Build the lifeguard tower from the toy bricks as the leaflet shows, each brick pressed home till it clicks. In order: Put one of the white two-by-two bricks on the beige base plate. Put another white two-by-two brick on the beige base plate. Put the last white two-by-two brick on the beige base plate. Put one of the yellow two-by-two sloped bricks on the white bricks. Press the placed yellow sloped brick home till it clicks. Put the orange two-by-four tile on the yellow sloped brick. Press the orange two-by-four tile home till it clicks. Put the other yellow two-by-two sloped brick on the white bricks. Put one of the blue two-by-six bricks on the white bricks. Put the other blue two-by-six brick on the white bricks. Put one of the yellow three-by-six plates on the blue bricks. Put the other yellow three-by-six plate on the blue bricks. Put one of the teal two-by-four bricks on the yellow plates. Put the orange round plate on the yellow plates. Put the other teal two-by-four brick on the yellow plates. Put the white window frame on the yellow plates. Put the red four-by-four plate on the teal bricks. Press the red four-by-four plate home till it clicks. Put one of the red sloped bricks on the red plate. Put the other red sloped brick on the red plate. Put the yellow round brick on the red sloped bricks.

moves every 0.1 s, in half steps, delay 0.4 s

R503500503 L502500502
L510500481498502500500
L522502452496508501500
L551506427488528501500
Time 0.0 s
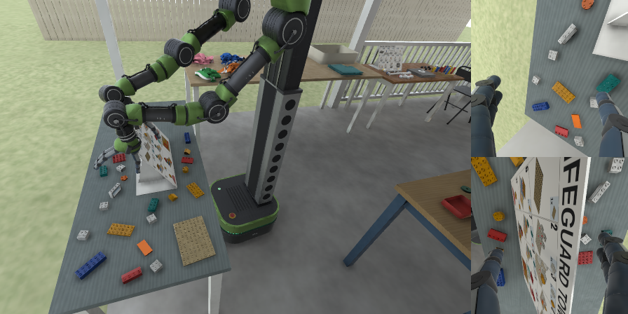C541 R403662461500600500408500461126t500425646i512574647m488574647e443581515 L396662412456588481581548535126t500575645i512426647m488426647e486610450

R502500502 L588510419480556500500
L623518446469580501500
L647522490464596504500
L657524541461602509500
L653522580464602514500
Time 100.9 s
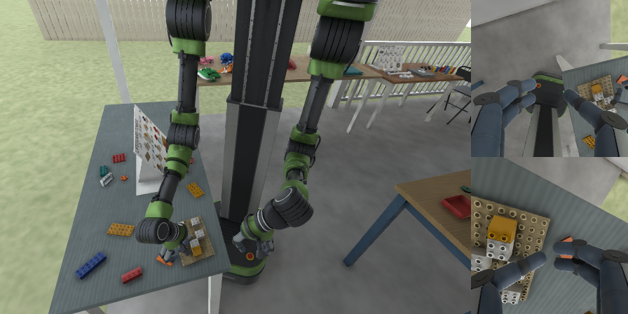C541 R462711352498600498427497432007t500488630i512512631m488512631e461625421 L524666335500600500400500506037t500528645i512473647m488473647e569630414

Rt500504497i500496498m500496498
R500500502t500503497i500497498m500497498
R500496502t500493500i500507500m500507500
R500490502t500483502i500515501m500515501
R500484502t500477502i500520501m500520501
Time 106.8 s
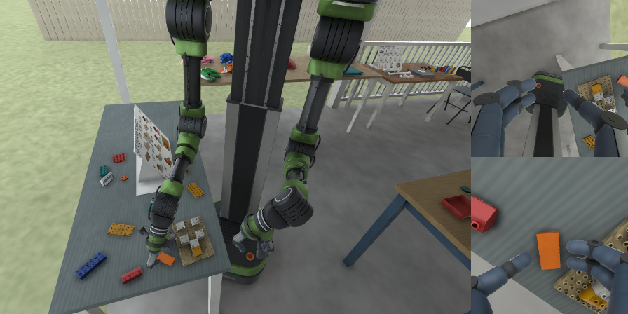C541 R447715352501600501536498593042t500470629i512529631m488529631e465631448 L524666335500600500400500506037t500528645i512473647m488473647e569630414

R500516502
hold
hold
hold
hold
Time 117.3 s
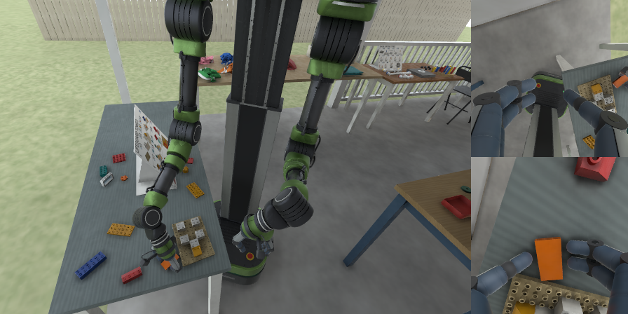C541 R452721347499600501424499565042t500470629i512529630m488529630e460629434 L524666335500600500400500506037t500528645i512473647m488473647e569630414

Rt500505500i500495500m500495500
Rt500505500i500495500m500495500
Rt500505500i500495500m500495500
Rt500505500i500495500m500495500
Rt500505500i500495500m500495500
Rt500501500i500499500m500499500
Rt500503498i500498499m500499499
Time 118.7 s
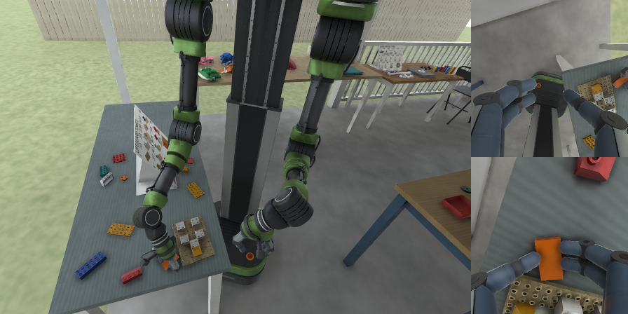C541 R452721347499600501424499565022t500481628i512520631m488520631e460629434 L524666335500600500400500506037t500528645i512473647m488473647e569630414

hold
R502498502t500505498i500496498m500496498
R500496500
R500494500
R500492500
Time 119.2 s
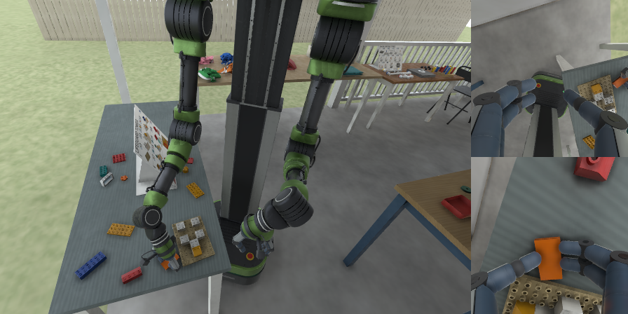C541 R452720347499600501424499565021t500481628i512520631m488520631e461629434 L524666335500600500400500506037t500528645i512473647m488473647e569630414

R500490502
R500480502
R502466502
R511456504500490500500
R524456507500468500500
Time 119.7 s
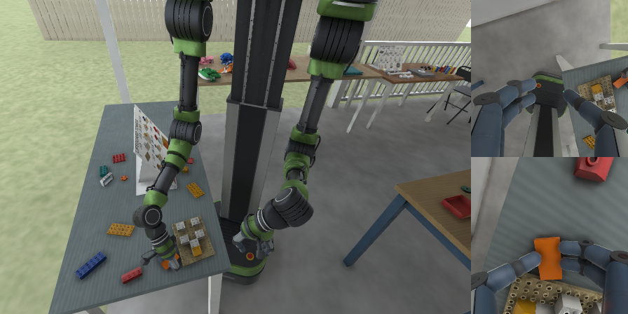C541 R452719347499600501424499565021t500481629i512519631m488519630e461629434 L524666335500600500400500506037t500528645i512473647m488473647e569630414

R535466509500446500500
R539478508500430500500
R537490508500422500500
R535496509502418500500
R535500509502416500500
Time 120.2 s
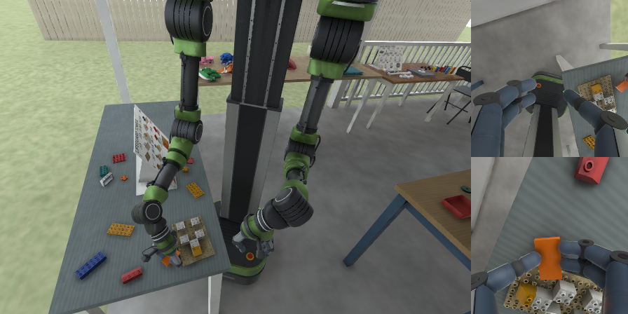C541 R454713348498600500419499558021t500481629i512519631m488519630e462629437 L524666335500600500400500506037t500528645i512473647m488473647e569630414

R535498509502416500500
R535502511502416500500
R537502508500416500500
R535514509500428500500
R530528506500450500500
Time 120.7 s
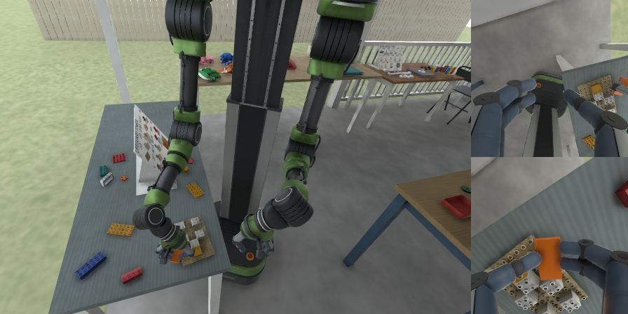C541 R461710349498600500400498509021t500481629i512519631m488519630e461628432 L524666335500600500400500506037t500528645i512473647m488473647e569630414

R520534508502472500500
R511526504
R505514503
R502506502500498500500
hold
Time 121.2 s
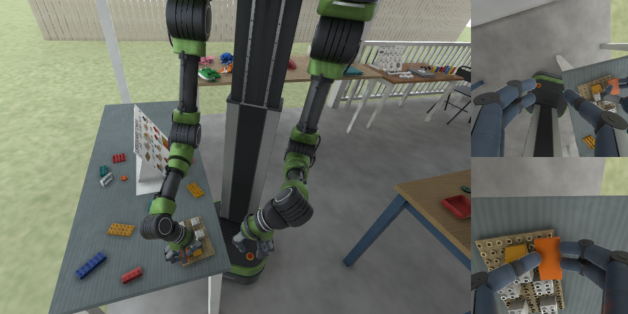C541 R467713350498600499407498462021t500481629i512519631m488519630e462626425 L524666335500600500400500506037t500528645i512473647m488473647e569630414

Rt500506497i500496499m500497499
hold
R500504502500500498500
R498508500503500493500
R496512501502500491500
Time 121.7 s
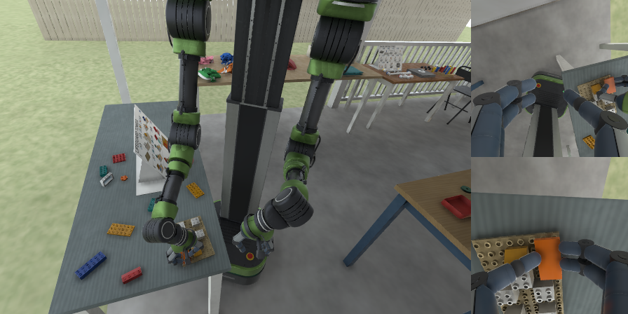C541 R468715351498600499409498459021t500481629i512519631m488519630e462626423 L524666335500600500400500506037t500528645i512473647m488473647e569630414

R496512501
R498514502
R500512502
R500510500
R500508500
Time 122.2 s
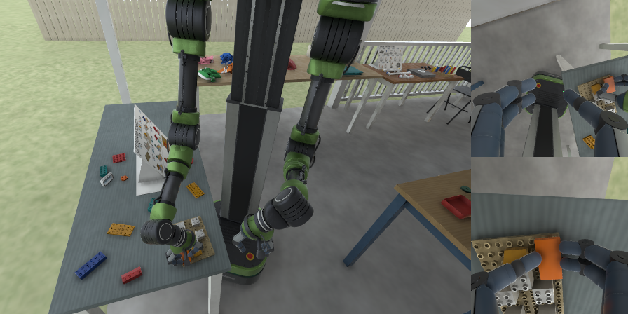C541 R468716350501600500409501459021t500482629i512520631m488520631e462625421 L524666335500600500400500506037t500528645i512473647m488473647e569630414

R500508500
R500512502
R500514502
hold
R500514502
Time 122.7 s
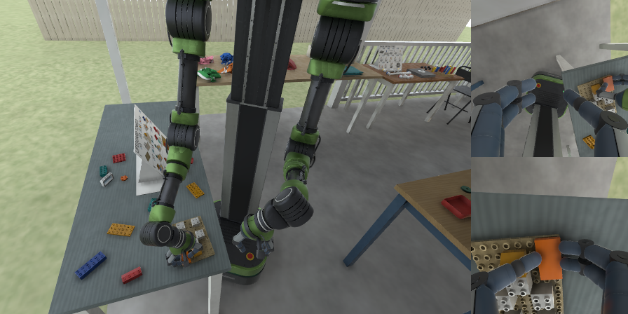C541 R468718350502600500409502459021t500482629i512520631m488520631e461624419 L524666335500600500400500506037t500528645i512473647m488473647e569630414

hold
R500514502
hold
R500512502
R500508502
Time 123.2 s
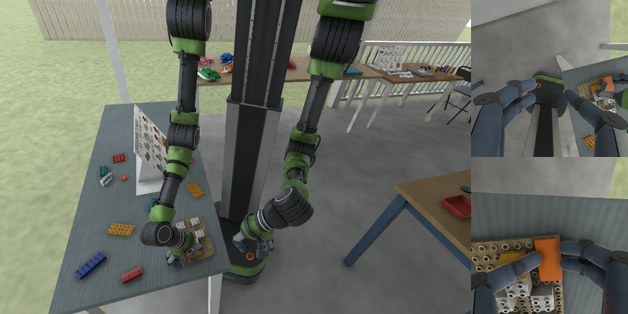C541 R468719350502600500409502459021t500481628i512520631m488520630e461624419 L524666336500600500400500506037t500528645i512473647m488473647e569630414

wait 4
R500506502t500503498i500498499m500498500
R500504502t500499500i500499500m500499500
Rt500498500i500502500m500502500
R500500502t500497500i500503500m500503500
R500492502
R498484502m500501500
R491484504t500498501i500501500
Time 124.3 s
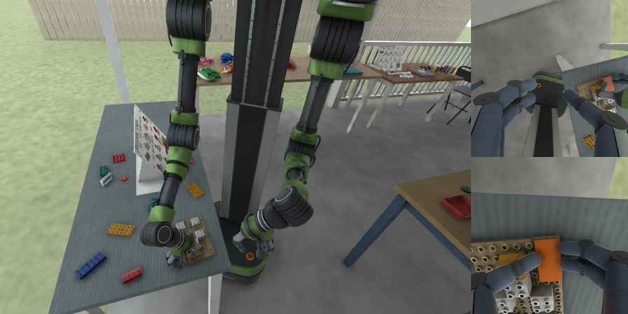C541 R468719350502600500409502459022t500481628i512519631m488519629e461624419 L524666335500600500400500506037t500528645i512473647m488473647e569630414

R479490505498500502500i500501500m500500501
R470496505t500498501m500501501
R468502503499500504500t500499501
R476508503t500499501
R486514503
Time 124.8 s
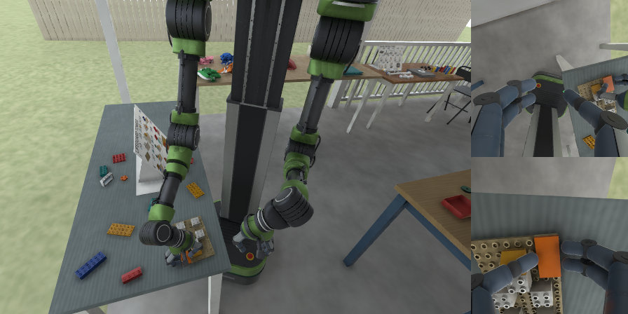C541 R467717350502600500409502459028t500478628i512522631m488522630e461625420 L524666335500600500400500506037t500528645i512473647m488473647e569630414

R495520503
R498526502
R498530502
R498534500
R498530500
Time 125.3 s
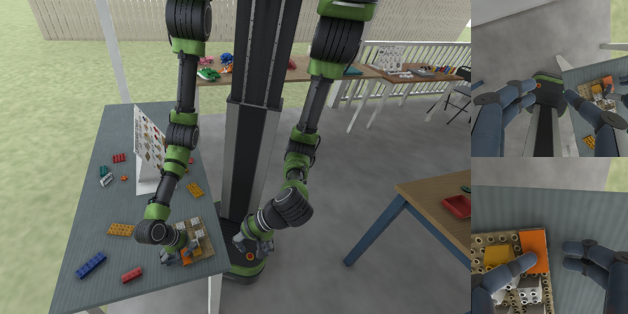C541 R463718351500600500409500459030t500476629i512523631m488523630e460625421 L524666335500600500400500506037t500528645i512473647m488473647e569630414

Rt500498504
R496516501t500498506
R496504499t500497507
R496494501
R496486501t500496506
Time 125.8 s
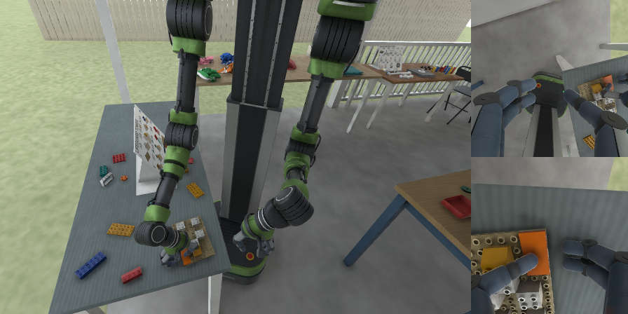C541 R463719351502600500409501459028t500478625i512523631m488523630e460624418 L525666336500600500400500506037t500528645i512473647m488473647e569630414

R498482502
R500480502
R500482502t500500499
Rt500502497
hold
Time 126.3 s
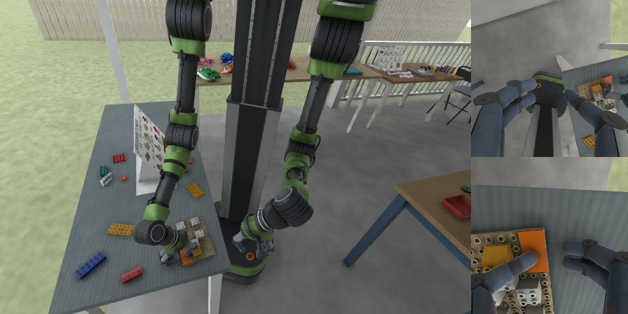C541 R462718351501600500409501459031t500475632i512523631m488523630e460625420 L524666335500600500400500506037t500528645i512473647m488473647e569630414

hold
hold
R500496502 L494522508500520500500t500508500i500492500m500492500
R500484502 L487542515502542500500t500509500i500491500m500491500
R492454502 L477558517504574499500m500492500
R477422499500502500500 L465564516504596499500
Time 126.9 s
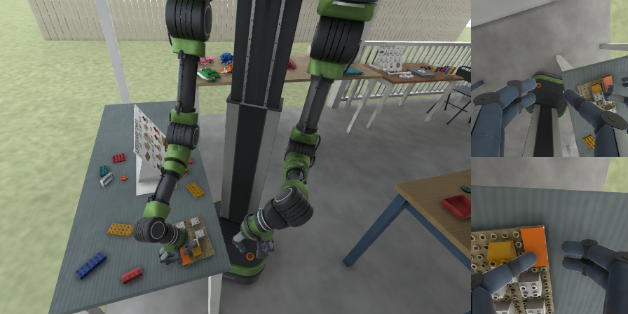C541 R462715351500600500409500459030t500476630i512523631m488523630e460625422 L524666335500600500400500506037t500528645i512473647m488473647e569630414

R450392495498514500500 L446568504500610498500i500498500
R423376493496526501500 L424568492492616500500
R397370488494546501500 L405570480484618500500
R382370485492562502500 L394570477479618499500
R375370489494576499500 L395566480477618497500
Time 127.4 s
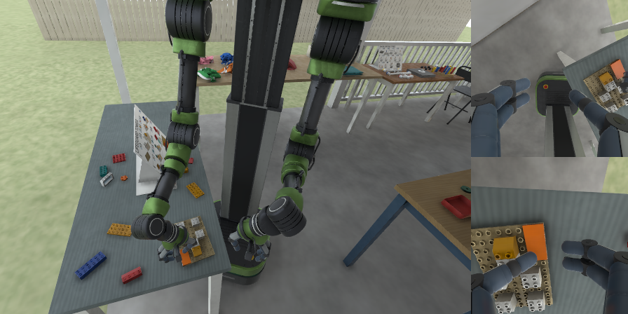C541 R461709351500600499409500459030t500476630i512523631m488523630e460626424 L522673337501600501407500536054t500536645i512465647m488465647e567629410

R372370496498584498500 L401562487478620493500
R372368506502588498500 L412556499481620490500
R372368512503590497500 L421550512485620487500
R373368518505590497500 L433544523492620483500
R376370522505590497500 L444538533495620479500
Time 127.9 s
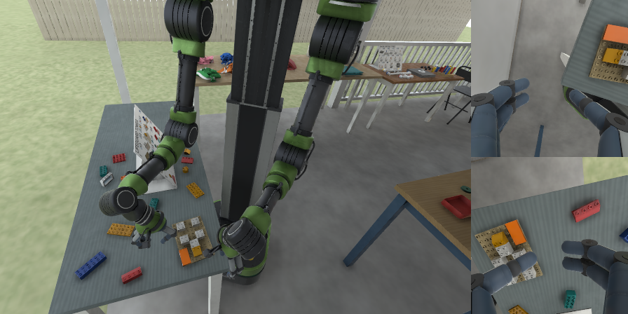C541 R443685348499600496401498487030t500476630i512523631m488523630e457627429 L505687334500600491459508591055t500537645i512464647m488464647e555624397

R375370518505588497500 L456532541503618475500
R376372511503588497500 L465528547506618472500
R374370506502584500500 L474522549508618472500
R376372505500576500500 L478522546506618472500
R388384505500558500500 L475520536501618479500
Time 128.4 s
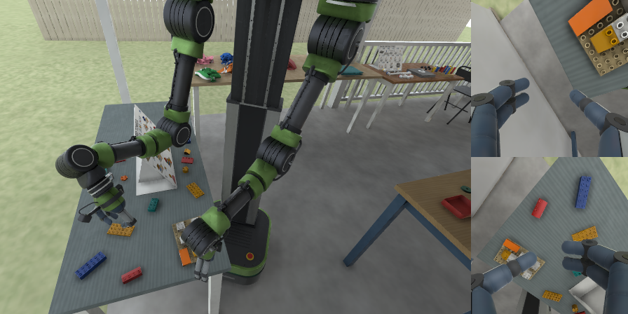C541 R418659350499600498411500545030t500476630i512523631m488523630e449626428 L489697335498598483538517591055t500537645i512464647m488464647e540616390

R407404504500540500500 L471522525497618486500
R439436503 L471520515494620493500
L474518510493618497500
L485510505494608499500
L495504505494592501500
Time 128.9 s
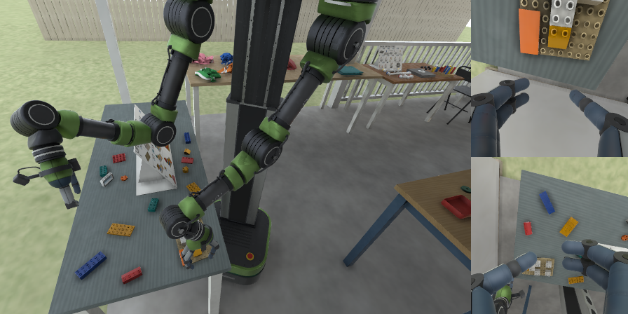C541 R394634351500600500447501585030t500476630i512523631m488523630e436620422 L483701343503599486593503536055t500537645i512464647m488464647e528612393

L503500503494562501500
L505500503496534501500
hold
hold
hold
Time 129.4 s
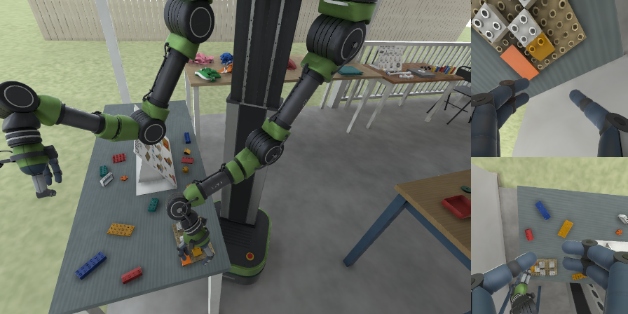C541 R386626352501600500455500589030t500476630i512523631m488523630e430616418 L478704345493598484593500462055t500537645i512464647m488464647e534619403

hold
hold
hold
R502500502 L500502502
hold
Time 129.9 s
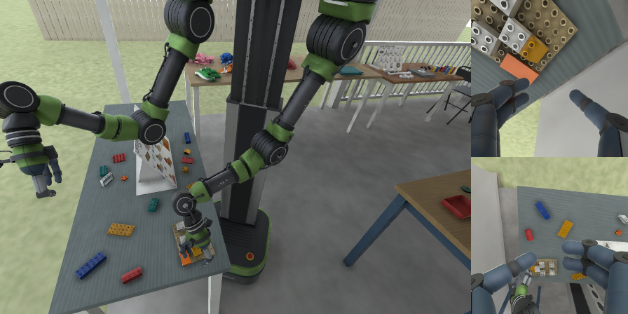C541 R386626352500600500455500589030t500476630i512523631m488523630e430616418 L479704345491598484586500449055t500537645i512464647m488464647e538621406

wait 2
B499501499
B494505495
B484513486
B472524477
B463533469
B457538463
R509496502 B454540460
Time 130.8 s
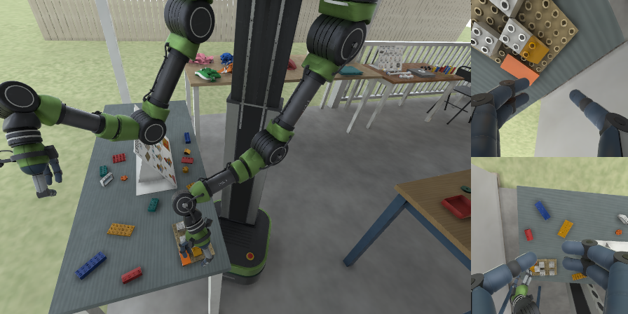C541 R386626352500600500455500589030t500476630i512523631m488523630e431616419 L479704346491598484586500448055t500537645i512464647m488464647e539621407

B455540461
B460536464
B467529470
B476520479
B487510490
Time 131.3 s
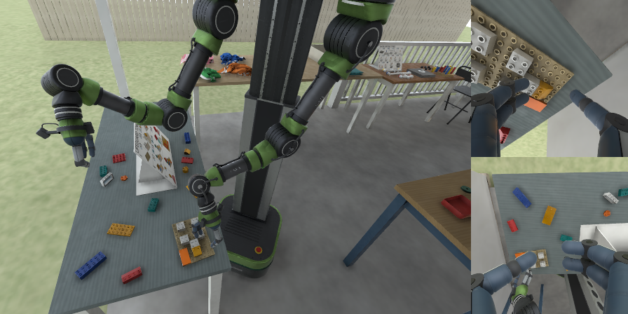C541 R396626384500600500466500594030t500476630i512523631m488523630e448617444 L488704366489598485579500439055t500537645i512464647m488464647e554622420

B496502493
B497496488
B494493476
B490490465
B486488454
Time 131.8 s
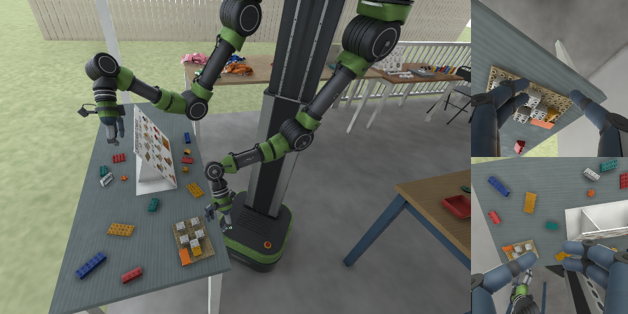C541 R407625407500600500475500597030t500476630i512523631m488523630e463616463 L496704382487598486573500432055t500537645i512464647m488464647e566621428

B483485444
B480483435
B479481429
B477479424
B476478420
